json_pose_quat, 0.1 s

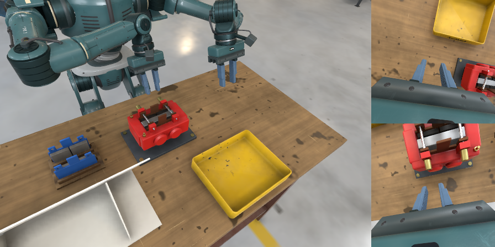R 361 36 975, 34 0 -94, 1 -100 0, 28. L 506 241 1034, 36 1 -93, 0 -100 -1, 34. Base. Camera 911 -232 1480, -53 41 -74, 55 83 7
{"right": {"position": [0.361, 0.036, 0.975], "rotation": [0.001, -0.985, -0.005, -0.174], "gripper": 0.028}, "left": {"position": [0.506, 0.241, 1.034], "rotation": [0.003, -0.983, 0.000, -0.182], "gripper": 0.034}, "base": [0.000, 0.000, 0.000]}

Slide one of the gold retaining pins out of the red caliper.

{"right": {"position": [0.385, 0.035, 0.974], "rotation": [0.000, -0.985, -0.005, -0.173]}}
